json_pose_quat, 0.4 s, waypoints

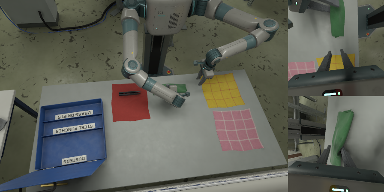R 498 -18 913, -71 0 -71, 71 0 -71, 46. L 511 187 1015, 0 0 -100, -100 0 0, 38. Base. Camera 1103 -309 2045, -45 9 -89, 12 99 4
{"right": {"position": [0.498, -0.018, 0.913], "rotation": [0.270, -0.653, -0.654, 0.270], "gripper": 0.046}, "left": {"position": [0.511, 0.187, 1.015], "rotation": [0.003, -0.707, 0.708, 0.000], "gripper": 0.038}, "base": [0.000, 0.000, 0.000]}

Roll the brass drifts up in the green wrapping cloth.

{"right": {"position": [0.515, -0.019, 0.913], "rotation": [0.180, -0.686, -0.682, 0.179], "gripper": 0.070}, "left": {"position": [0.514, 0.188, 1.014], "rotation": [0.002, -0.707, 0.707, 0.001]}}
